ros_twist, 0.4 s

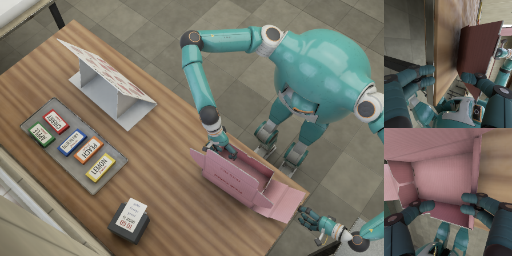R 515 -93 97, 3 42 -91, 7 -91 -42, 44, tips 0 -31 130, 12 31 131, -12 29 131. L 491 268 29, 7 -91 -42, 3 -42 91, 44, tips 0 31 129, 12 -30 131, -12 -31 131. Base. Camera 1028 188 1479, -34 -30 -89, -65 76 -1

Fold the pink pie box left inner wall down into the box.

right_twist: {linear: {x: 0.000, y: 0.000, z: 0.000}, angular: {x: 0.00, y: 0.00, z: 0.00}}
right_gripper: {position: 0.049}
right_thumb: {thumb_x: 0.000, thumb_y: 0.000, thumb_z: 0.000}
right_index: {index_x: 0.000, index_y: 0.000, index_z: 0.000}
right_middle: {middle_x: 0.000, middle_y: 0.002, middle_z: 0.000}
left_twist: {linear: {x: 0.006, y: -0.060, z: 0.022}, angular: {x: 0.00, y: 0.00, z: 0.00}}
left_gripper: {position: 0.045}
left_thumb: {thumb_x: 0.000, thumb_y: 0.000, thumb_z: 0.000}
left_index: {index_x: 0.000, index_y: 0.000, index_z: 0.000}
left_middle: {middle_x: 0.000, middle_y: 0.000, middle_z: 0.000}
cmd_vel: {linear: {x: 0.000, y: 0.000}, angular: {z: 0.000}}
